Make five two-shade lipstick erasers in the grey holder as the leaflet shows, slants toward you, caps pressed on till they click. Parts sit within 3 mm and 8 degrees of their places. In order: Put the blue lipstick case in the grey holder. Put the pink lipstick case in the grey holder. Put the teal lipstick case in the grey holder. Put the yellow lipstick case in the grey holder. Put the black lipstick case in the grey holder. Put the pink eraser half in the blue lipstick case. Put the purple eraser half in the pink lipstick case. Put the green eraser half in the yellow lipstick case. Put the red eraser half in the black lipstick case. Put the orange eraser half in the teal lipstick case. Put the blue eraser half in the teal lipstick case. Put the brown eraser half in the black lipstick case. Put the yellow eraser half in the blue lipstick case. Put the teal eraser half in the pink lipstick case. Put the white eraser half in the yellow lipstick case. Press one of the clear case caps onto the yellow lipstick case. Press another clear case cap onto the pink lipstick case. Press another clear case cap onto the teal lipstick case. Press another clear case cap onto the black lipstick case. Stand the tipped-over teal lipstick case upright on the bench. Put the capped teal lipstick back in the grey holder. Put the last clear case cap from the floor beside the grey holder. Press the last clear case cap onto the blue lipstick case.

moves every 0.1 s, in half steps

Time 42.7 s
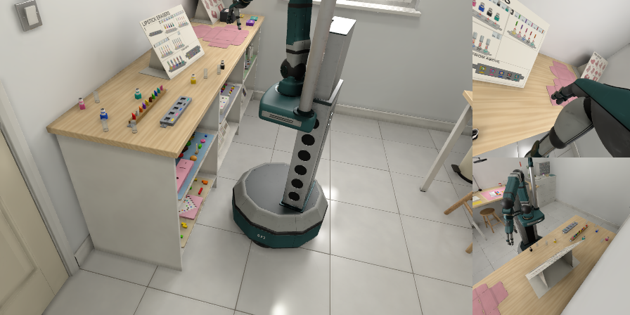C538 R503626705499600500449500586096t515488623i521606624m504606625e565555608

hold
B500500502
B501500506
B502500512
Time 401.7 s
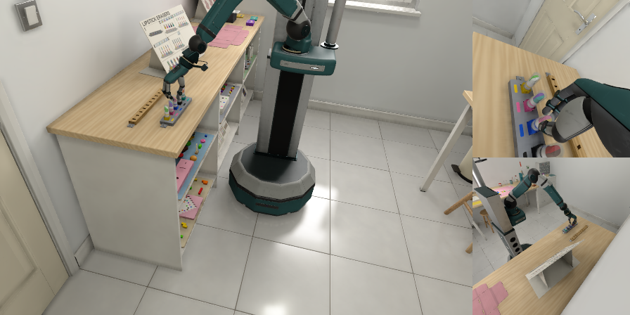C538 R441663561498600500413498451011t516533624i524559624m506559624e520550608

R502514501t502527489i498488496m500487494
R500514500t500510497i499496499m500495498
Rt500499500i500501500m500501500
R501514498t500497500i499503500m499503500
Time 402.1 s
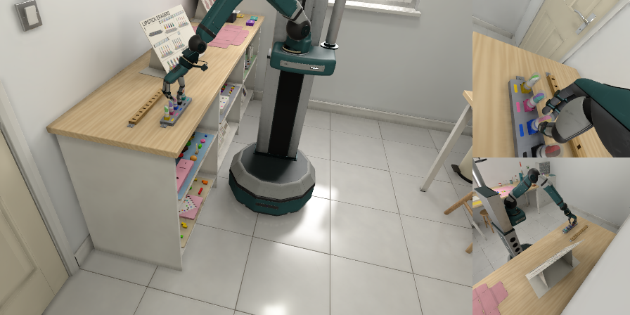C538 R441663561499600500413499451014t516531624i524560624m506560625e520549608

Rt500496500i500505500m499505500
Rt499490500i500512500m500511500
Rt499490500
Rt499494501i500506501m501506501
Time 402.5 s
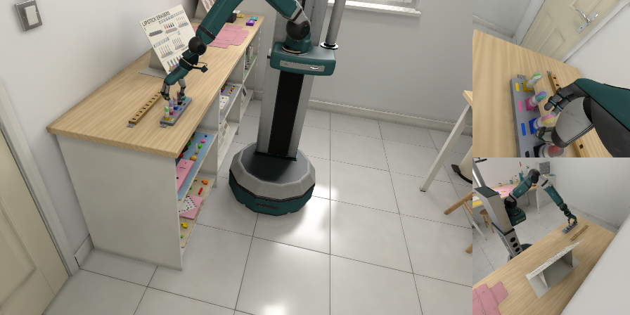C538 R441665561499600501413499451034t515522624i524572624m505571625e520550608

hold
hold
R502496501t500501500
R500482500
R500468500
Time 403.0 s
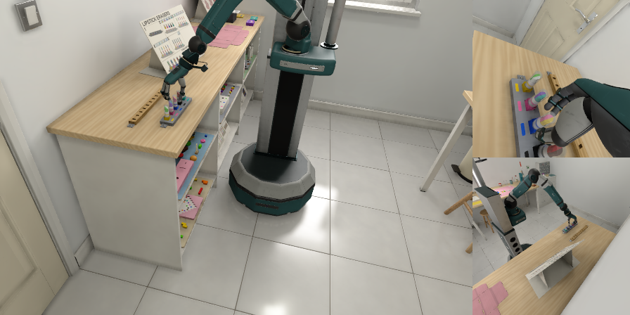C538 R441663561499600501413499451034t515522625i524571625m506571626e521549608

R500460500
R502458501
R503460502
R508458505t500495500i500505500m500506500
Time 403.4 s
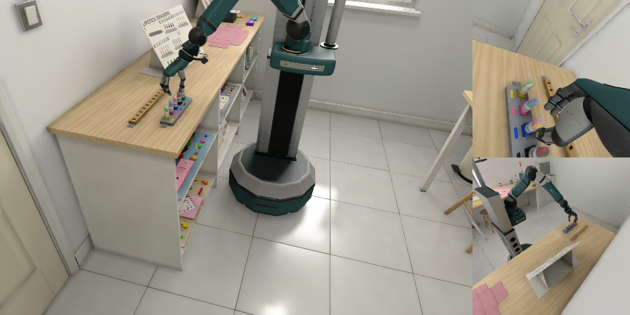C538 R442655561499600500413499451034t515522625i524571625m506571626e524545610

R525448514t500489500i500511500m500512500
R538434522t500489500
R546426528
R545430527
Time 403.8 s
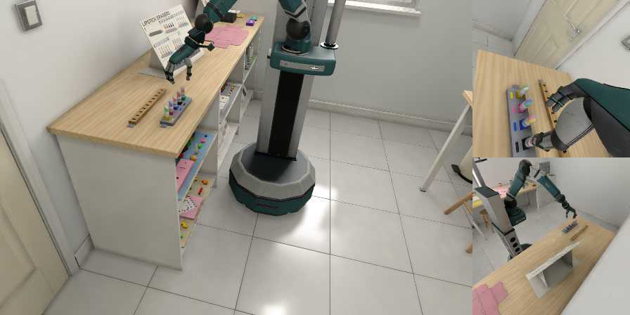C538 R447644564499600500413499451054t515513625i524581625m506582626e534536616

R536446521
R525462514
R513480506
hold
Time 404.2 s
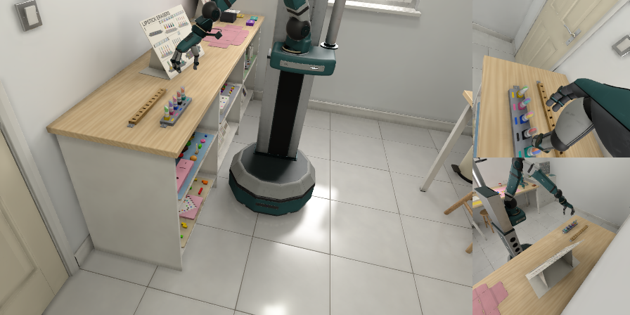C538 R454633568499600500413499451057t515511625i524582625m506583626e542530620

hold
hold
hold
hold
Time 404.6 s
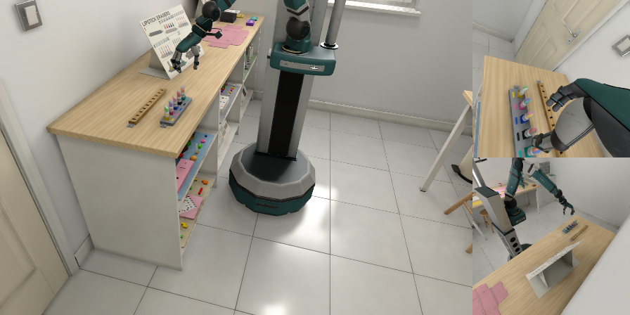C538 R454633568499600501413499451057t515511625i524582625m506583626e542530620

hold
hold
hold
hold
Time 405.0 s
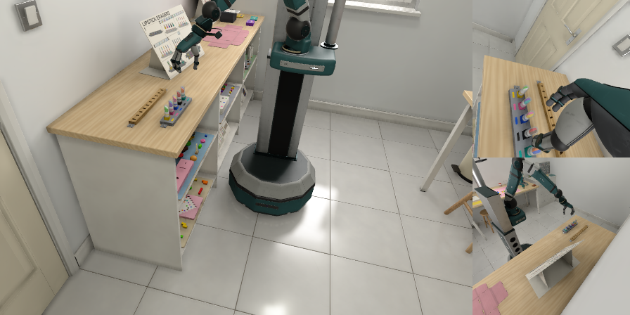C538 R454633568499600501413499451057t515511625i524582625m506583626e542530620

done
